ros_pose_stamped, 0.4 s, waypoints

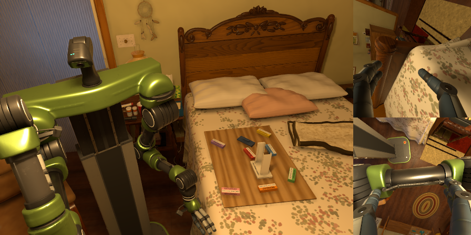R 259 -221 1409, 0 0 -100, 100 0 0, 126, tips 0 -75 146, 12 74 147, -12 74 147. L 360 242 875, 81 1 -59, -59 -7 -81, 73, tips 0 21 149, 12 -69 147, -12 -69 147. Base. Camera 871 -117 1881, -74 39 -55, 50 86 -7
right_pose: {position: {x: 0.2590, y: -0.2213, z: 1.4092}, orientation: {x: -0.707, y: -0.707, z: 0.001, w: 0.001}}
right_gripper: {position: 0.1261}
right_thumb: {thumb_x: 0.0000, thumb_y: -0.0749, thumb_z: 0.1456}
right_index: {index_x: 0.0115, index_y: 0.0736, index_z: 0.1467}
right_middle: {middle_x: -0.0115, middle_y: 0.0736, middle_z: 0.1467}
left_pose: {position: {x: 0.3602, y: 0.2417, z: 0.8748}, orientation: {x: -0.654, y: 0.606, z: -0.329, w: 0.311}}
left_gripper: {position: 0.0735}
left_thumb: {thumb_x: 0.0000, thumb_y: 0.0214, thumb_z: 0.1490}
left_index: {index_x: 0.0115, index_y: -0.0692, index_z: 0.1468}
left_middle: {middle_x: -0.0115, middle_y: -0.0692, middle_z: 0.1468}
base: {forward: 0.0000, left: 0.0000, turn_left: 0.000}

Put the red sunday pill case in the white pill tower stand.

right_pose: {position: {x: 0.2590, y: -0.2212, z: 1.4093}, orientation: {x: -0.707, y: -0.707, z: 0.001, w: 0.000}}
left_pose: {position: {x: 0.3599, y: 0.2417, z: 0.8749}, orientation: {x: -0.654, y: 0.606, z: -0.330, w: 0.311}}
left_gripper: {position: 0.0483}
left_thumb: {thumb_x: 0.0000, thumb_y: -0.0037, thumb_z: 0.1387}
left_index: {index_x: 0.0115, index_y: -0.0700, index_z: 0.1467}
left_middle: {middle_x: -0.0115, middle_y: -0.0700, middle_z: 0.1467}
base: {forward: 0.0000, left: -0.0001, turn_left: 0.000}
